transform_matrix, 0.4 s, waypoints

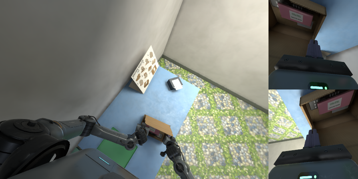R 297 -238 970, 42 4 -91, 3 100 5, 2. L 278 -23 969, 41 4 -91, -20 98 -5, 2. Base. Camera 209 28 1877, 32 18 -93, 49 -87 0
right matrix: -0.909 0.030 0.415 0.297 0.049 0.998 0.036 -0.238 -0.413 0.053 -0.909 0.970; gripper: 0.002
left matrix: -0.889 -0.196 0.414 0.278 -0.198 0.979 0.039 -0.023 -0.413 -0.048 -0.909 0.969; gripper: 0.002
base: 0.000 0.000 0.000

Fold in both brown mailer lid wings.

right matrix: -0.781 0.012 0.625 0.276 0.059 0.997 0.055 -0.240 -0.622 0.080 -0.779 0.941; gripper: 0.000
left matrix: -0.760 -0.176 0.626 0.257 -0.187 0.981 0.049 -0.024 -0.623 -0.080 -0.778 0.940; gripper: 0.000
